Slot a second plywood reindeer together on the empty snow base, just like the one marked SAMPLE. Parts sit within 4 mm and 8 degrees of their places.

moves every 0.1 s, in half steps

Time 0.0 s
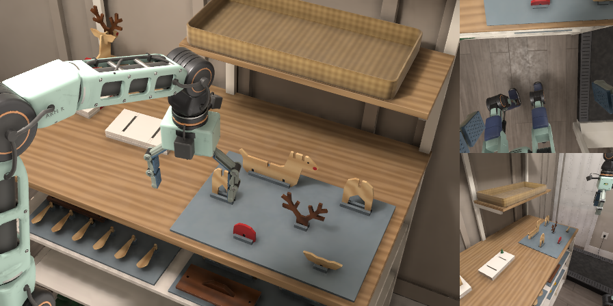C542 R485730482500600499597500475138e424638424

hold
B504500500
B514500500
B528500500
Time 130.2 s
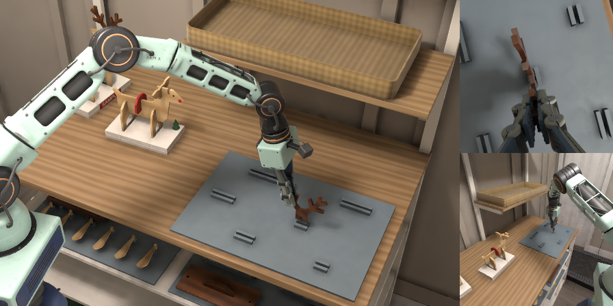C542 R539789537522597488456499410005e444684538

R448466519500484500500
R424452527500478500500e434430507
R405444534500468500500
R391438540500460502500
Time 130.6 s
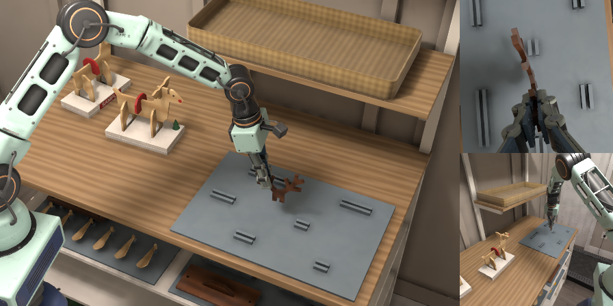C542 R521779543525597494475500403005e431670538

R385436541498454502500
R389440541498452502500
R388440545499448504500
R388438547499446504500
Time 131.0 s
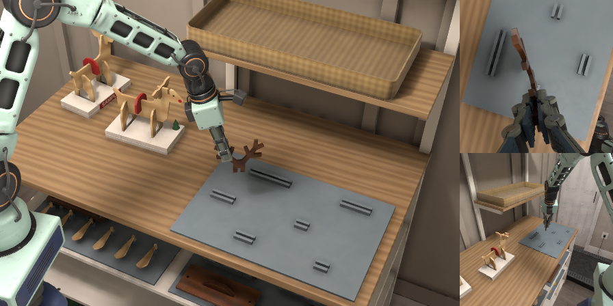C542 R500767551526597502507500400005e411652528

R389438552500444502500
R395442555498446502500
R396442561498446502500
R397442565500446502500
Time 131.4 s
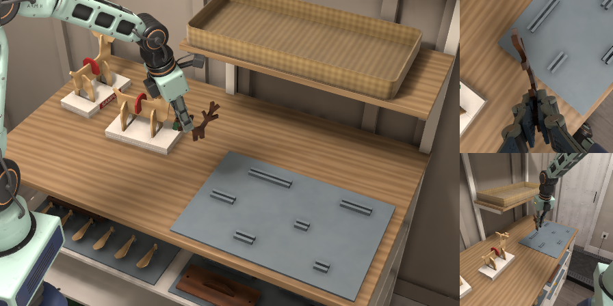C542 R474753565523597512551499414005e397641514

R404444572500450502500
R409446581500452502500
R417452593500456502500
R429458603500458502500
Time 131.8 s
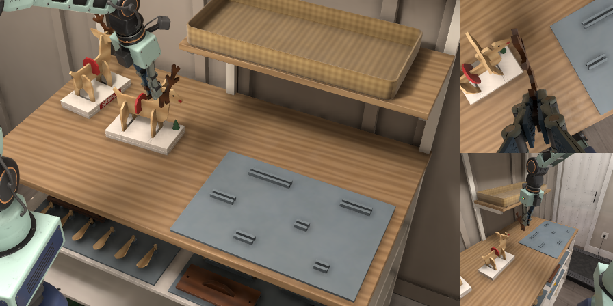C542 R455741584516597519577499437005e392639508

R459478605500464502500
R490496602502470502500
R524520585502476500500
R543536566502482500500
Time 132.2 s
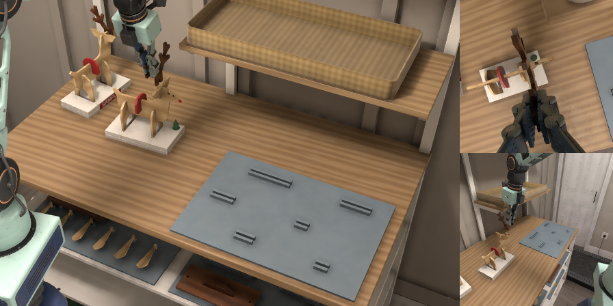C542 R455742604511597521589500455005e395644521

R540538539502488500500
R527532519502494498500
R511516504
R504506499502500498500
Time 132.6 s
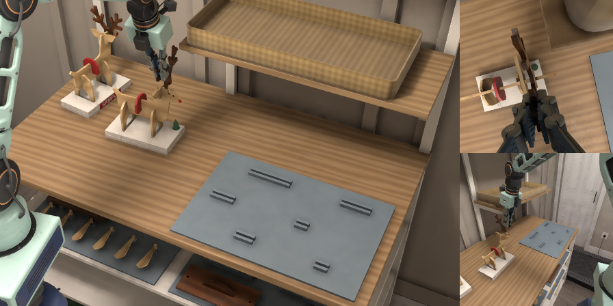C542 R459748607510597522591500459005e400648528

hold
hold
hold
R500504498
R500508498
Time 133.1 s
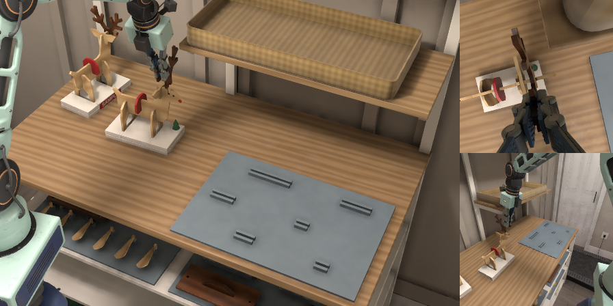C542 R459748607510597523591500459005e400648528

R500512498
R500512498500498500500
R500510498
R500508500
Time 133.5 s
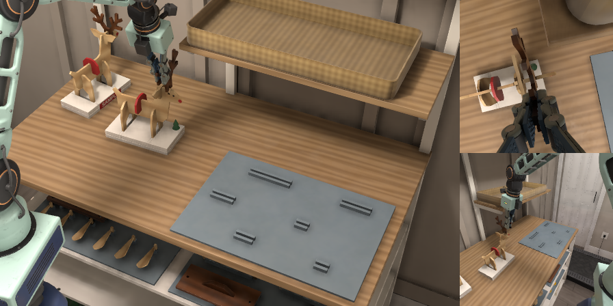C542 R459750607510597523591500459005e400648528

R500510502
R500510500
R500510500
R500510500
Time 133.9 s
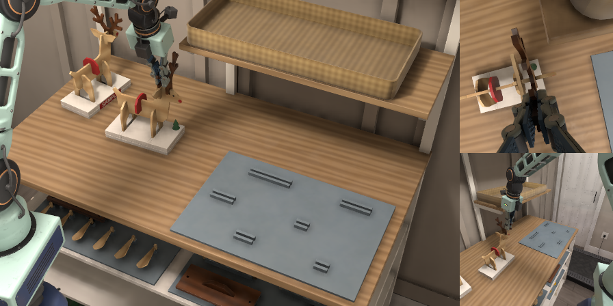C542 R460753607510597523591500459005e401649529

R500510500
R500510500
R500510500
R500510500
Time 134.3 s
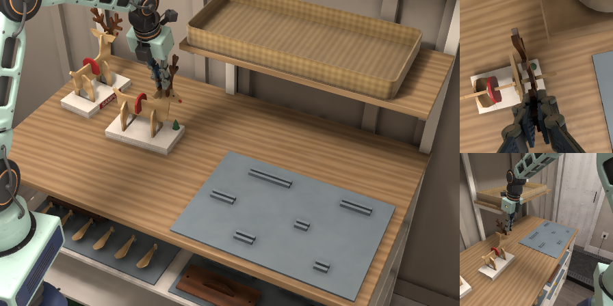C542 R460755607510597523591500459005e401649530

R500510500
R500510500
R500510500
R500510500
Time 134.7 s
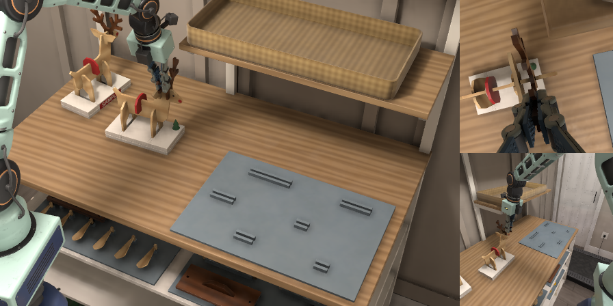C542 R460757607510597523591500459005e402650531

R500508500
hold
hold
R498500500500500500522
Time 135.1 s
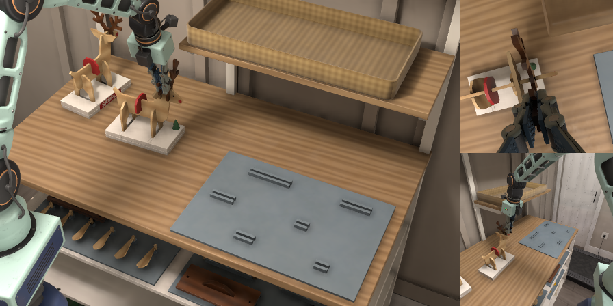C542 R460758607510597523591500459005e402650531

hold
R500500500
hold
hold
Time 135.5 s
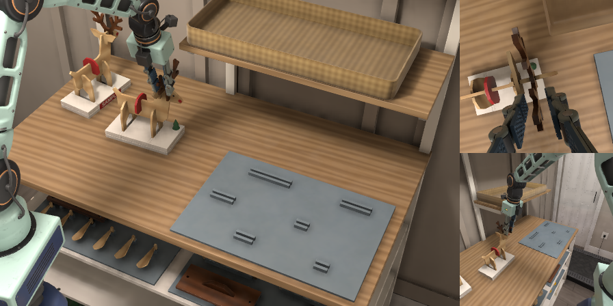C542 R459758607510597523591500459028e402650531

hold
R500486500
R500466500
R502440500
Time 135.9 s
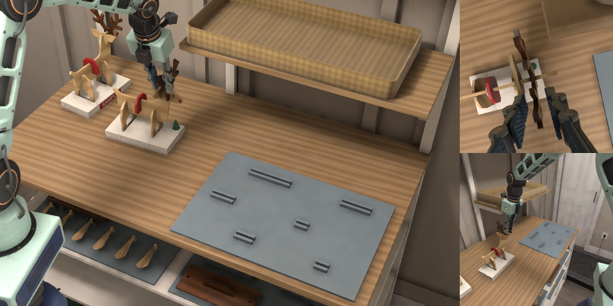C542 R460755607510597523591500459028e401649530

R500422498
R492426488
R482440473500500500540
R470454450500500500540
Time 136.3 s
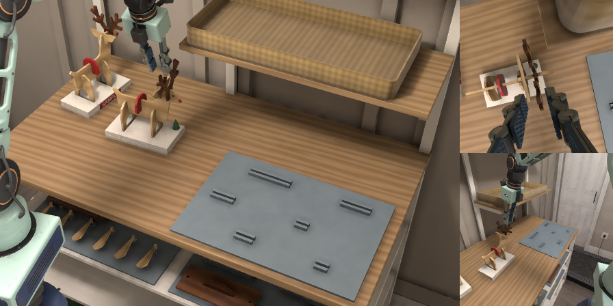C542 R458740604510597523591500459030e398645522

R459466432500500500540
R465476445500500500540
R478484466498500502500
R489494484
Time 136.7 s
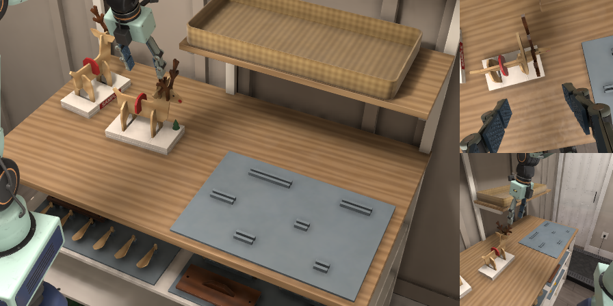C542 R451733593511597524591500459080e392640509

R497500495
hold
hold
hold
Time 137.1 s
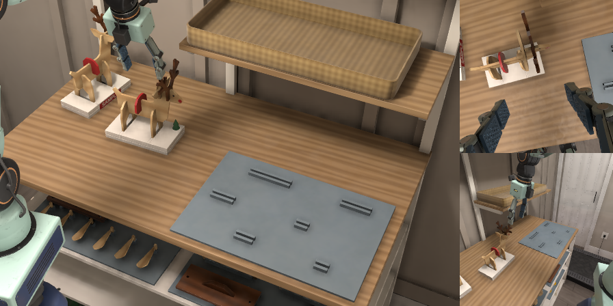C542 R450733592510597523591500459080e392639509

hold
hold
hold
hold
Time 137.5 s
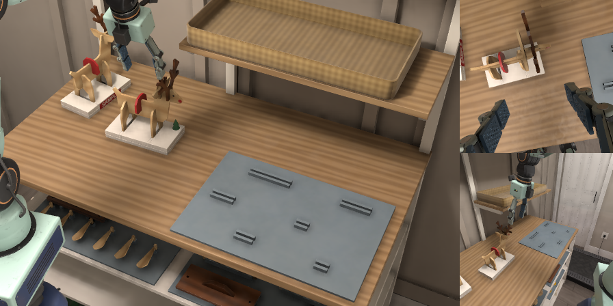C542 R450733592510597523591500459080e392639509

hold
hold
hold
hold
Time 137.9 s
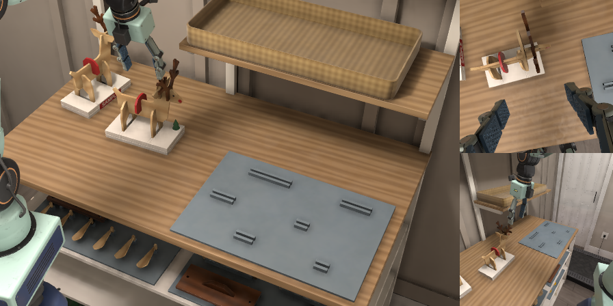C542 R450733592510597523591500459080e392640509

done
